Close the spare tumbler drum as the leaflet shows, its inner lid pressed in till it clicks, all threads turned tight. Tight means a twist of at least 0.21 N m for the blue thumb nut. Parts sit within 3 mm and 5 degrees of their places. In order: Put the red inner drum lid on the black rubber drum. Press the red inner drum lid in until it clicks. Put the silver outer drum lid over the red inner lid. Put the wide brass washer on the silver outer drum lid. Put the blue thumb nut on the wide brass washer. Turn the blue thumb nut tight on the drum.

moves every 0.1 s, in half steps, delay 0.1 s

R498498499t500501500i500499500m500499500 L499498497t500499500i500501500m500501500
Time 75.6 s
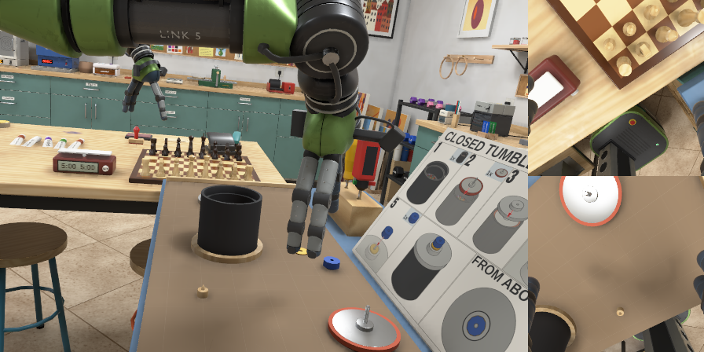C515 R525549377504600502465503406126t500425646i512574647m488574647e430489355 L420550574502600503584500446126t500575645i512426647m488426647e375486501

R503494499496494495500t500509500i500491500m500491500 L509496484505504496500t500491500i500509500m500509500
R509488501489482487500t500512500i500488500m500488500 L525490466510510492500t500488500i500512500m500512500
R512482503484472479500t500511500i500489500m500489500 L543486442516516484500t500489500i500511500m500511500
R517478503480468474500t500510499i500490499m500490499 L559482423519522479500t500489500i500511500m500511500
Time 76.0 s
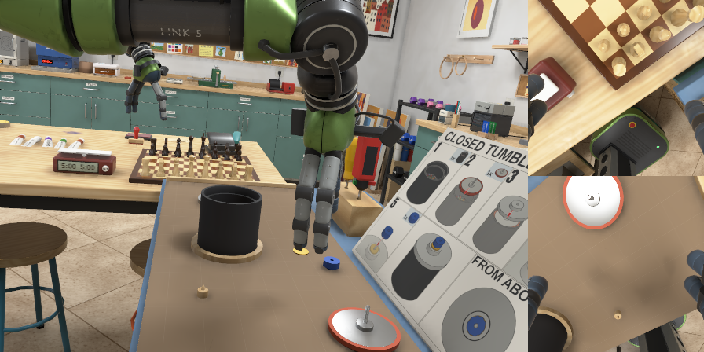C515 R527548378510599498473501404109t500436646i512562647m488562647e430489356 L424549570506600507582499442110t500564646i512437647m488437647e374489496

R517476503479466472500t500511500i500489500m500489500 L569480411524526475500t500489500i500511500m500511500
R517476503479466472500t500511500i500489500m500489500 L572478405525526473500t500489500i500511500m500511500
R519476504479466472500t500512500i500488500m500488500 L573478404525528473500t500489500i500511500m500511500
R519476504478466473500t500511500i500489500m500489500 L575478405525528473500t500489500i500511500m500511500
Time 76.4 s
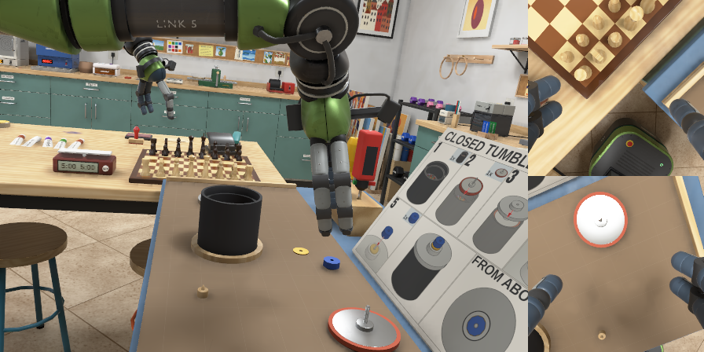C515 R530544378526596490491492401084t500449646i512550647m488550647e428490357 L436546556521596518572498431085t500552646i512449647m488449647e371494481

R519476504478464473500t500511500i500489500m500489500 L575478405526528471500t500489500i500511500m500511500
R519476504478464473500t500511500i500488500m500488500 L576480406526528471500t500489500i500512500m500512500
R519478504478464473500t500512500i500488500m500488500 L574480406526528471500t500489500i500512500m500512500
R518478506479466472500t500512500i500488500m500488500 L574480406526528471500t500495499i500504499m500504499
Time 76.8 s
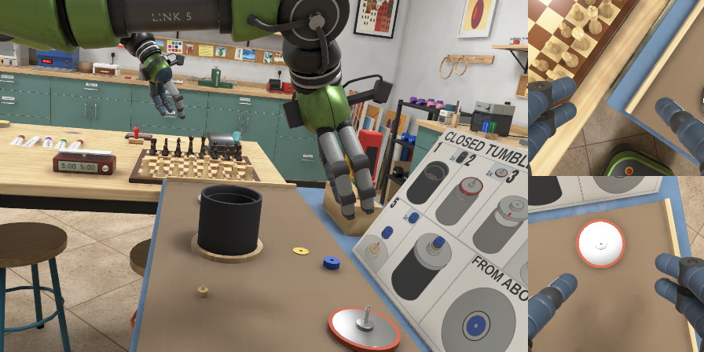C515 R534540379543589486509481402058t500462646i512537647m488537647e426491358 L449542542538588528560499420059t500539646i512463647m488463647e367496470

R519476504478466471500t500512500i500488500m500488500 L574480406526528471500t500483496i500513498m500513498
R517476503478466471500t500513500i500488500m500488500 L574480406526528471500t500496499i500503499m500503499
R517476503477466472500t500505499i500496499m500496499 L574480406526528471500t500485497i500512498m500512498
R517478503478464473500t500517494i500487496m500487496 L574480406525528473500t500505502i500498501m500498501
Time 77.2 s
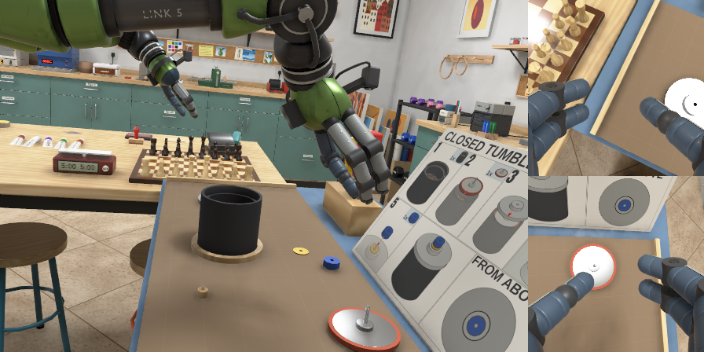C515 R537536380559579485523466409031t500476646i512524647m488524647e423492358 L462539527555577533547504412040t500528644i512471645m488471645e363497462

R519478504478464473500t500503499i500497499m500497499 L574480406525528473500i500497501m500497501
R519478504479464472500t500513496i500490498m500490498 L575480407526530471500
R520478502479466472500t500496503i500501502m500501502 L575482407526530471500
R518478501479466472500t500505499i500496499m500496499 L574482409525528473500
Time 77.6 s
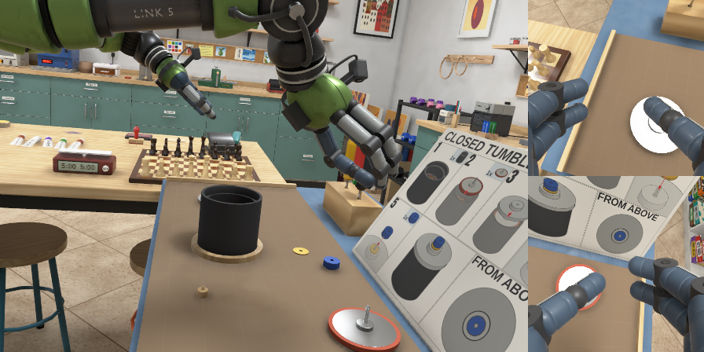C515 R541533381573568490534452419014t500485643i512517645m488517645e421492358 L475536512571562533534511407047t500533646i512469646m488469646e360497459

R518478501478466473500t500494503i500503502m500503502 L566482418524526475500
R518478501478466473500 L555484430519522479500
R515480502483472478500 L537488452514516485500
R509486501489482484500 L521492473
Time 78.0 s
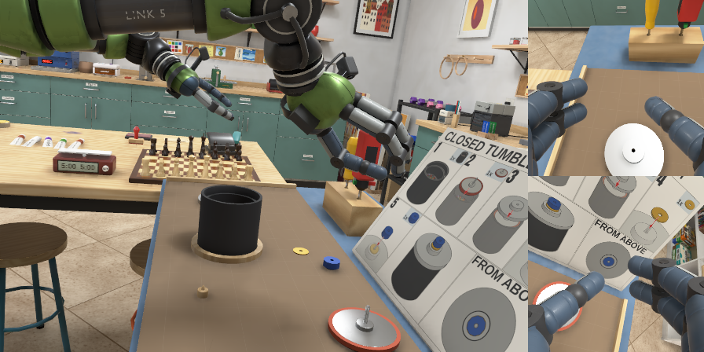C515 R545529381583556498539438432022t500480645i512519647m488519647e420493358 L485533501582549530524519405048t500533646i512468646m488468646e360497459

Ri500501500m500501500 L507496488
Rt500499500
hold
R497498501500500500500
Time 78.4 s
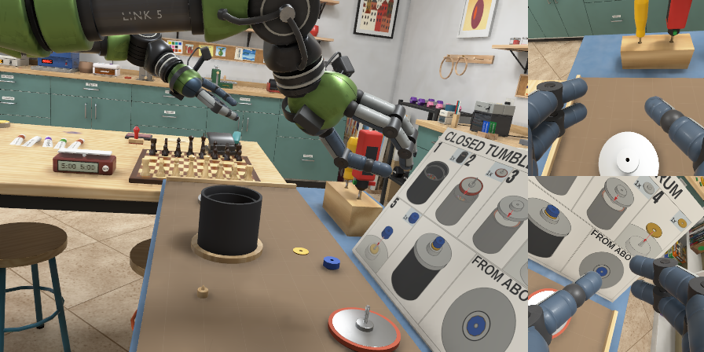C515 R545528381585553499540435435024t500479646i512520647m488520647e419493358 L486533499583548529522520405048t500533646i512468646m488468646e360497459

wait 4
R497498498 L496498500
hold
hold
L498498499
R497498501
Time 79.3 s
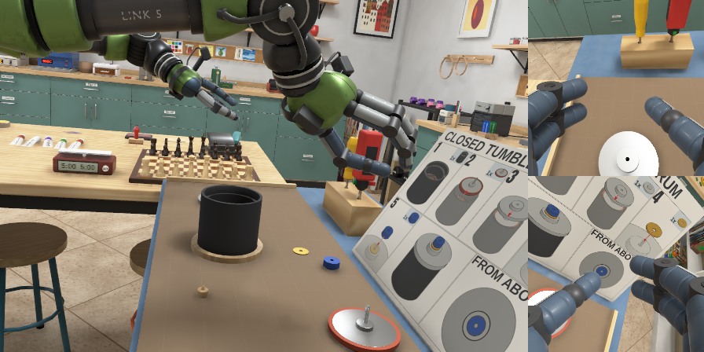C515 R545528381585553499540435435024t500479646i512520647m488520647e419493358 L486533499583548529522520405048t500533646i512468646m488468646e360497459

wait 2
R498506499e503506499 L498506499e502508501
R498518499e503518499 L497518501e502520501
R498534499e503534499 L497534501e502536501
R498548499e503546499 L497548501e502548501
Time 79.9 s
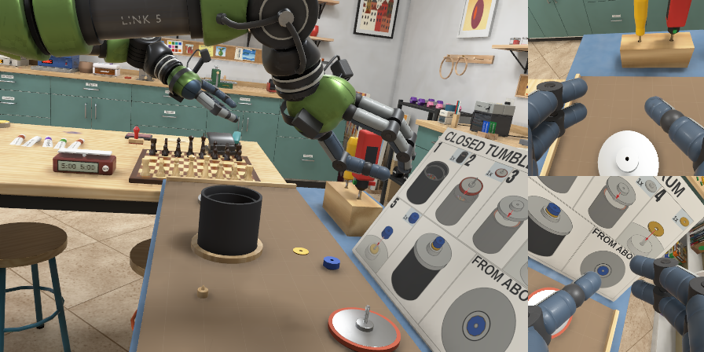C515 R545531381585553499540435435024t500479646i512520647m488520647e419495358 L486535499583548529522520405048t500533646i512468646m488468646e360500459

R498560499e502554501 L498562499e502554501
R498564499e502556501 L498564499e502556501
R497560501e502556501 L498560499e502556501
R497556501e502556501 L498556499e502556501
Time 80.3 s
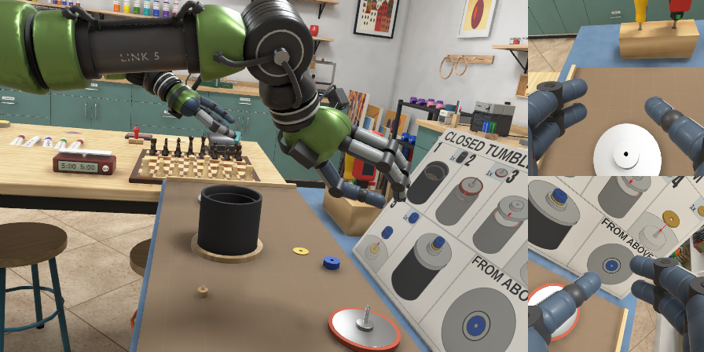C515 R545541381585553499540435435024t500479646i512520647m488520647e419504358 L486545499583548529522520405048t500533646i512468646m488468646e360508459

R497554501e502556501 L498554499e502556501
R498554499e503556499 L498554499e502556501
R498554499e503556499 L498554499e502556501
R498554499e503556499 L498554499e502556501
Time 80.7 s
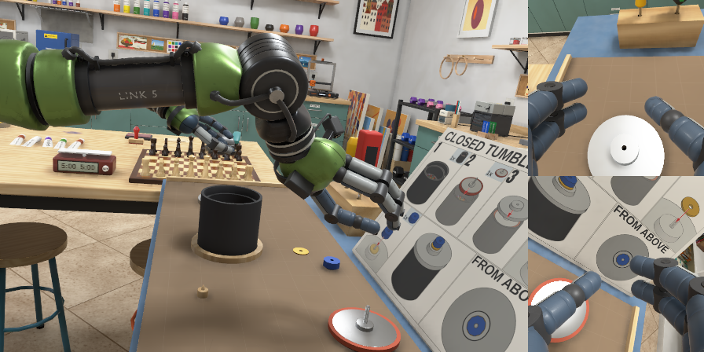C515 R545550381585553499540435435024t500479646i512520647m488520647e419513358 L486555499583548529522520405048t500533646i512468646m488468646e360517459

R498556499e502556501 L497556501e502556501
R498554499e502556501 L497554501e502556501
R497554501e502556501 L497556501e502556501
R497552501e502556501 L498554499e502556501
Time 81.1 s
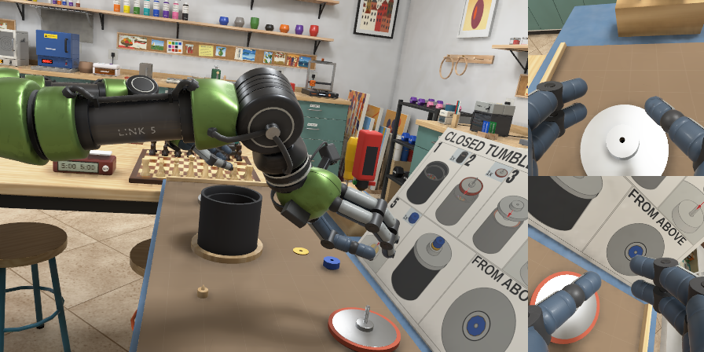C515 R545559381585553499540435435024t500479646i512520647m488520647e419522358 L486564499583548529522520405048t500533646i512468646m488468646e360527459

R497552501e502556501 L498552499e502556501
R498546499e503556499 L498546499e502556501
R498534499e503548499 L498534499e502548501
R498520499
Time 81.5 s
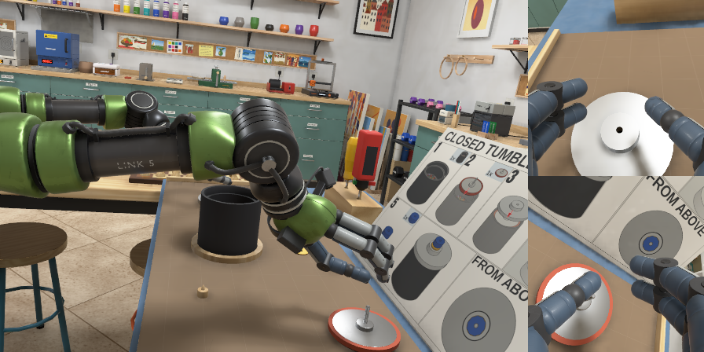C515 R545567381585553499540435435024t500479646i512520647m488520647e419531358 L486572499583548529522520405048t500533646i512468646m488468646e360535459

hold
hold
hold
R496516500
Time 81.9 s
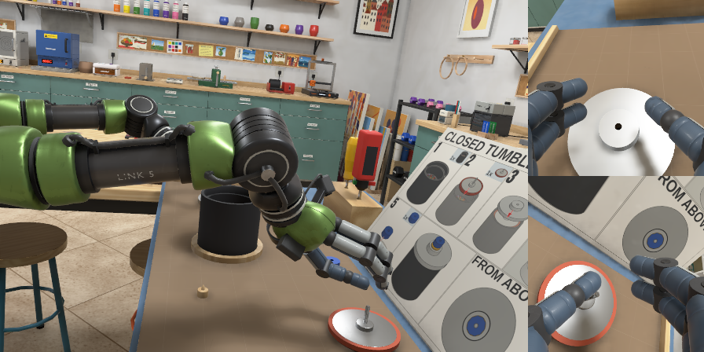C515 R545568381585553499540435435024t500479646i512520647m488520647e419533358 L486572499583548529522520405048t500533646i512468646m488468646e360537459

R496534500
R496546500
R497548498
R497542498
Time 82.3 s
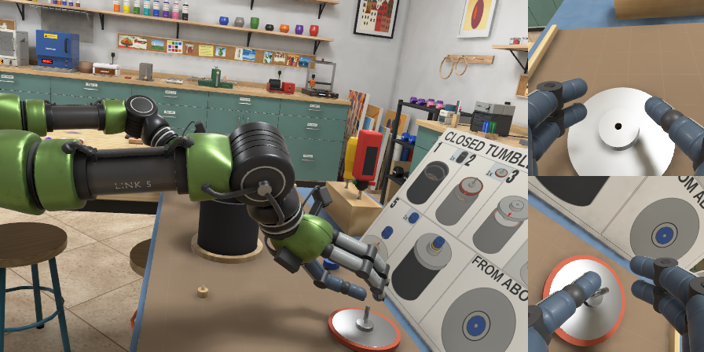C515 R545574381585553499540435435024t500479646i512520647m488520647e419533358 L486573499583548529522520405048t500533646i512468646m488468646e360537459

R497534498
R497522498
hold
hold
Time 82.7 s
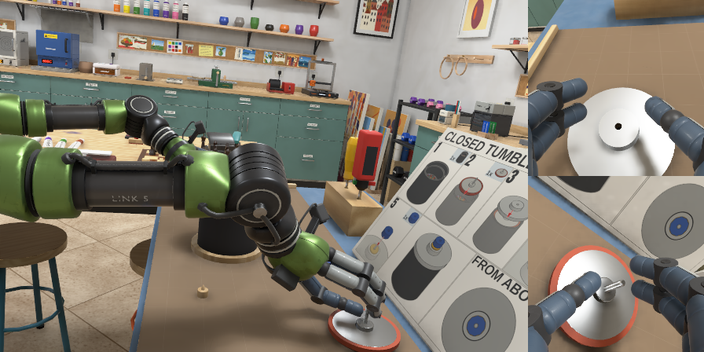C515 R545579381585553499540435435024t500479646i512520647m488520647e419533357 L486573499583548529522520405048t500533646i512468646m488468646e360537459

Rt500505500i500496500m500496500
Ri500495500m500495500
Rt500505500i500495500m500495500
Rt500505500i500495500m500495500
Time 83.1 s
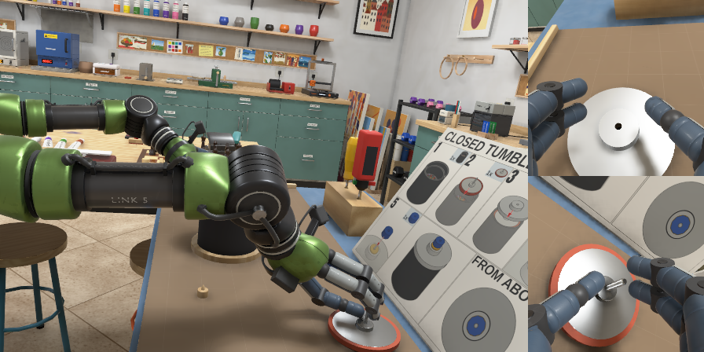C515 R545579381585553499540435435016t500483646i512516647m488516647e419533357 L486573499583548529522520405048t500533646i512468646m488468646e360537459

Rt500505500i500495500m500495500
Rt500501500i500495500m500495500
Rt500498500i500495500m500495500
Ri500495500m500494500
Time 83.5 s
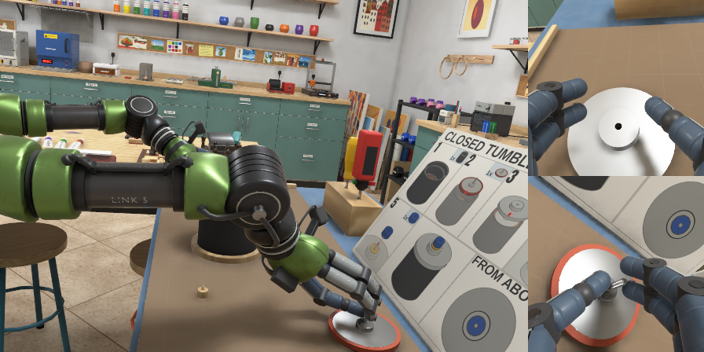C515 R545579381585553499540435435008t500486646i512511647m488511647e419533357 L486573499583548529522520405048t500533646i512468646m488468646e360537459

Ri500494500m500494500
Rt500501500i500499500m500499500
Rt500505498i500498498m500497498
Rt500507497i500498498m500496497
Rt500506498
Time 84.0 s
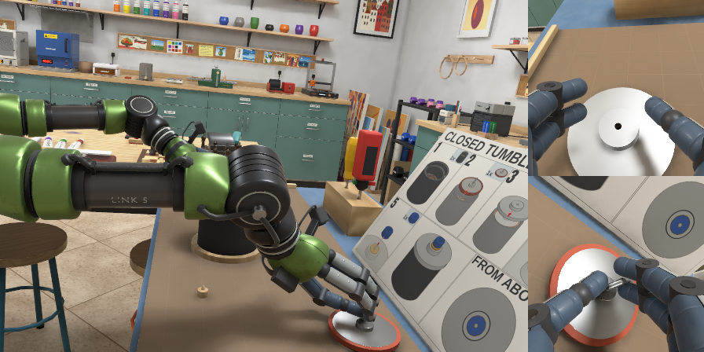C515 R545579381585553499540435435003t500487645i512506646m488508647e419533357 L486573499583548529522520405048t500533646i512468646m488468646e360537459

R499498502i500498499
Rt500501500i500499500
hold
Rm500498500
Rt500501500
hold
R498496499t500502500i500499500
R497480501500498500500m500497499
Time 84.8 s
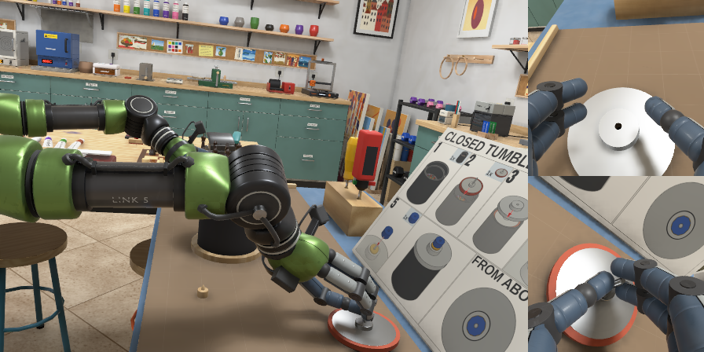C515 R545579381585553499540435435000t500490644i512505645m488506646e419533358 L486573499583548529522520405048t500533646i512468646m488468646e360537459

R492462505500496500500t500503499
R477444524500492500500i500499500m500497499
R459436543500490500500t500503499i500498499m500498499
R440430562500488500500m500498499
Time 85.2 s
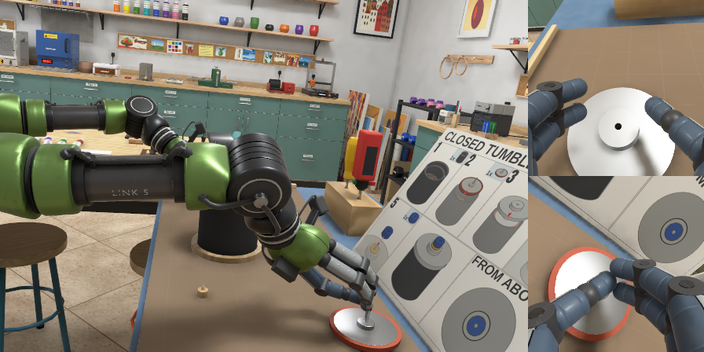C515 R543573383585553502542435436000t500492644i512504645m488504645e417534358 L486573499583548529522520405048t500533646i512468646m488468646e360537459

R430424575500488500500t500503499i500497499m500497499
R425422581500486500500t500504499i500496499m500496499
R423420584500486500500t500505498m500496498
R420426585500484500500t500506498i500495498m500495498
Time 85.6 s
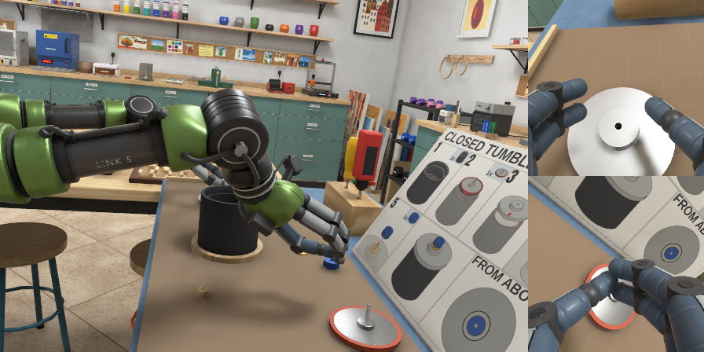C515 R532561395584553508546435439000t500493643i512502645m488502645e410535359 L486573499583548529522520405048t500533646i512468646m488468646e360537459

R418434589500484500500t500506497i500495498m500495498
R413446593500484500500t500503499i500497499m500497499
R410458598501486498500t500498501i500501501m500501501
R407472599500486500500
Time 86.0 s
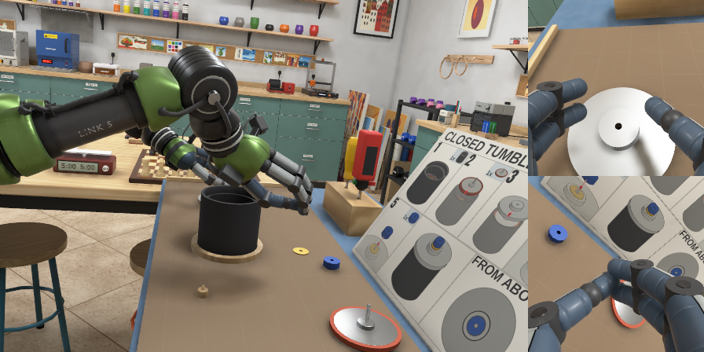C515 R519551410584553515551435444000t500494643i512502645m488502645e404536359 L486573499583548529522520405048t500533646i512468646m488468646e360537459

R425484581502488501500
R453492549t500501500i500499500m500499500
Rt500504499i500497499m500497499
Rt500508497i500494497m500494497
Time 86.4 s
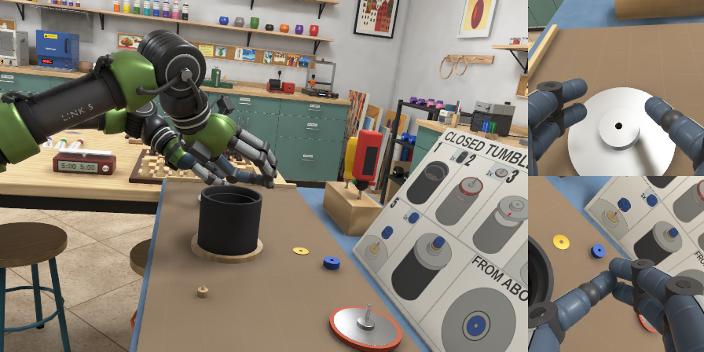C515 R508549422583553519554435446000t500492644i512503646m488503646e401536359 L486573499583548529522520405048t500533646i512468646m488468646e360537459

Rt500506497
Rt500500501i500499500m500499500
R506502490500502500500t500498500i500501500m500501500
R523512472500504500500t500494501i500507501m500507501
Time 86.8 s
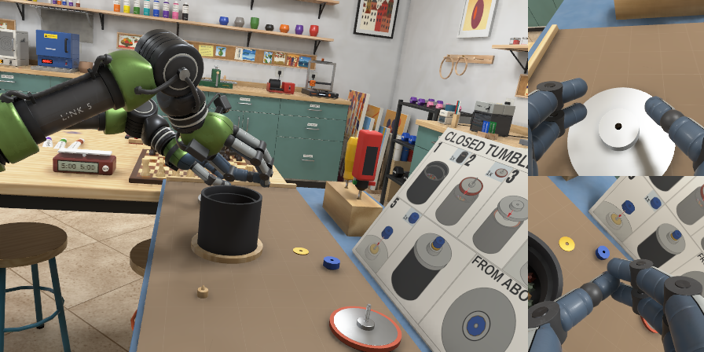C515 R507549422582553520555436446000t500493644i512502646m488502646e401536359 L486573499583548529522520405048t500533646i512468646m488468646e360537459

R545524450500508500500t500488501i500514501m500514501
R565536429500512500500t500487501i500517501m500517501
R579544412500514500500
R586548405500516500500t500495500i500507500
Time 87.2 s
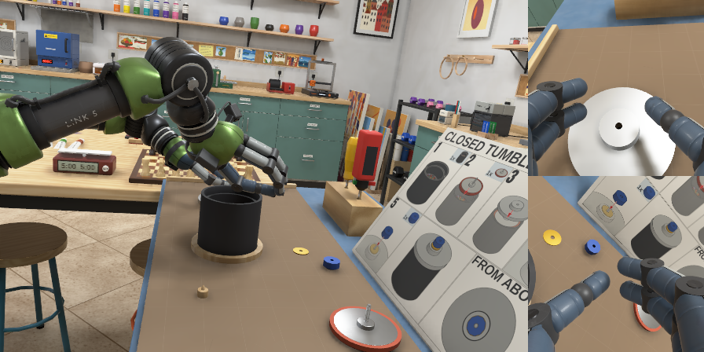C515 R515553414583553516552436444016t500482645i512515647m488515647e404536359 L486573499583548529522520405048t500533646i512468646m488468646e360537459

R588548401500518500500m500503500
R591548400499518497500
R588550401498518499500
R587548403498516499500
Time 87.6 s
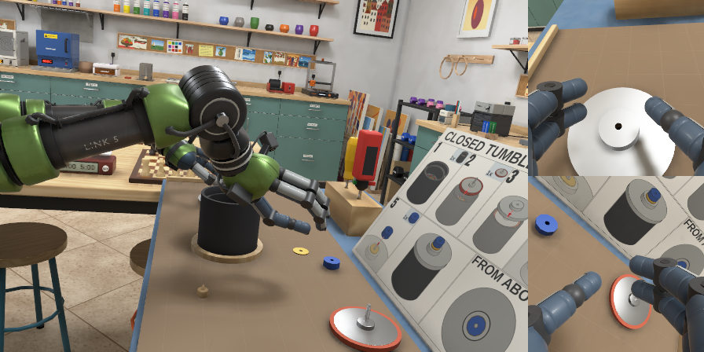C515 R530561399584553508547436439024t500479645i512520647m488520647e411535359 L486573499583548529522520405048t500533646i512468646m488468646e360537459

R580544410500516500500
R567536426500514500500
R548524447
R525512469
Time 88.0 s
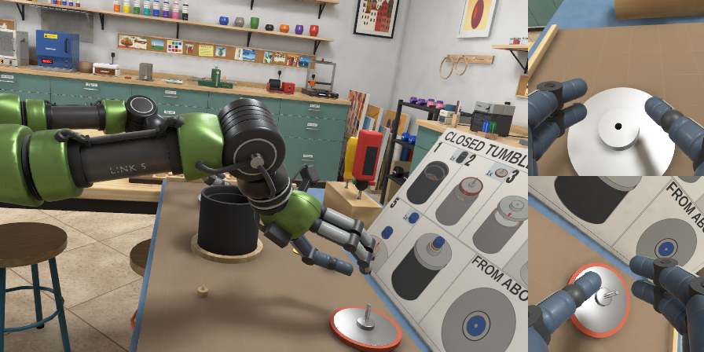C515 R543568385585553501542436436024t500479645i512520647m488520647e419533358 L486573499583548529522520405048t500533646i512468646m488468646e360537459

hold
hold
hold
hold
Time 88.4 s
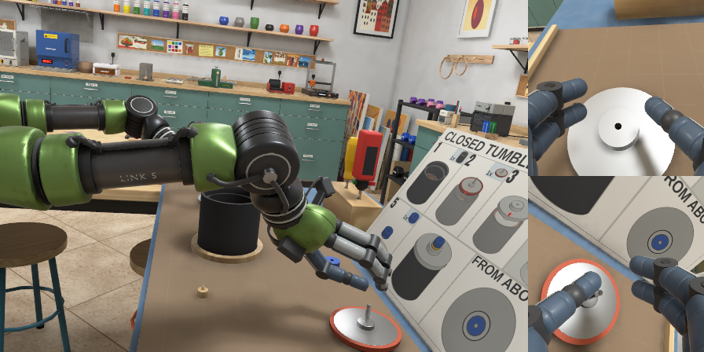C515 R545569382585553500541435435024t500479645i512520647m488520647e420533358 L486573499583548529522520405048t500533646i512468646m488468646e360537459

R501522498
R501542498
R499554497
R499550497
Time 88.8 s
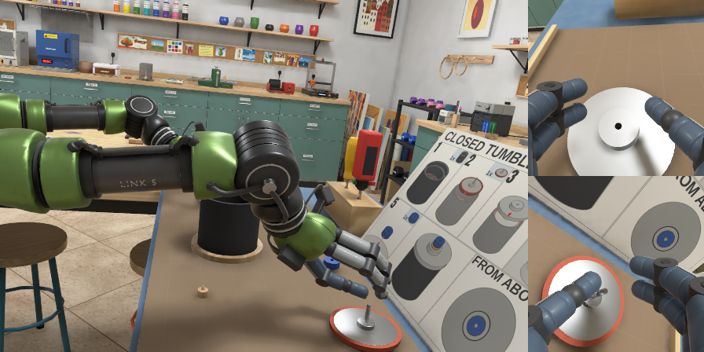C515 R546574382585553500541435435024t500479645i512520647m488520647e420533358 L486573499583548529522520405048t500533646i512468646m488468646e360537459

R498534499
hold
hold
Rt500504500i500496500m500496500
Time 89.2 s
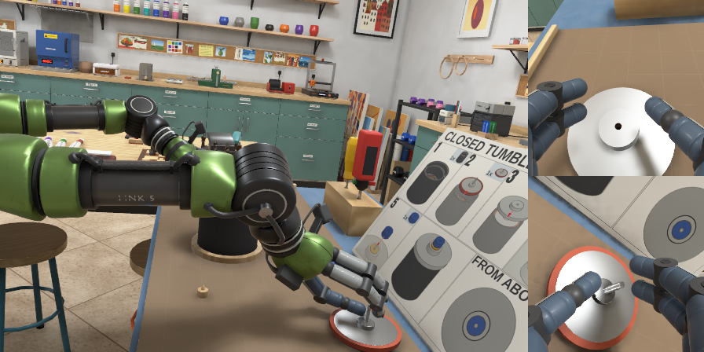C515 R546579382585553500541435435024t500479645i512520647m488520647e420533358 L486573499583548529522520405048t500533646i512468646m488468646e360537459

Rt500505500i500495500m500495500
Ri500495500m500495500
Rt500505500i500495500m500495500
Rt500505500i500495500m500495500
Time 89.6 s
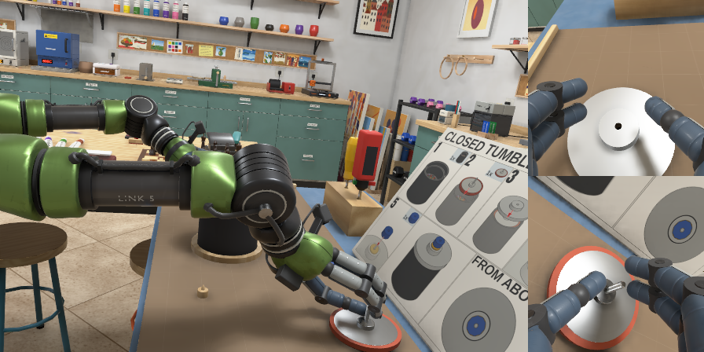C515 R546579382585553500541435435014t500484645i512515647m488515647e420533358 L486573499583548529522520405048t500533646i512468646m488468646e360537459

Rt500505500i500495500m500495500
Rt500505500i500495500m500495500
Rt500505500i500495500m500494500
Rt500505500i500495500m500494500
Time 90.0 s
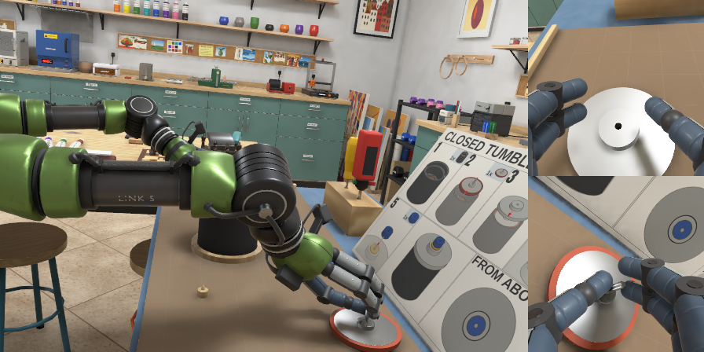C515 R546579382585553500541435435002t500490645i512509647m488509647e420533358 L486573499583548529522520405048t500533646i512468646m488468646e360537459

Rt500505500i500495500m500495500
Rt500503498i500498498m500497498
Rt500506496i500496497m500494496
Rt500509494i500495496m500492495
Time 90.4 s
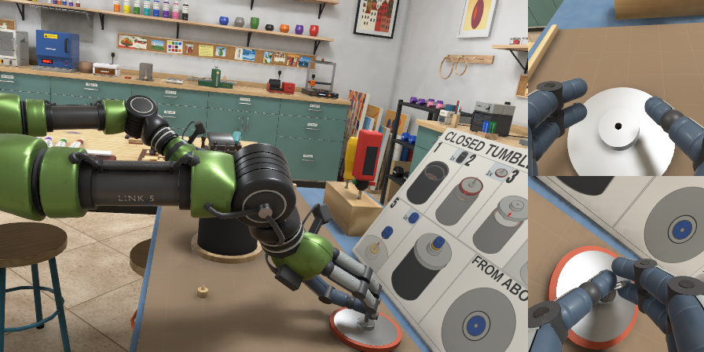C515 R546579382585553500541435435000t500492645i512505645m488508647e420533358 L486573499583548529522520405048t500533646i512468646m488468646e360537459

R498498499t500508496
Ri500496499m500492497
hold
hold
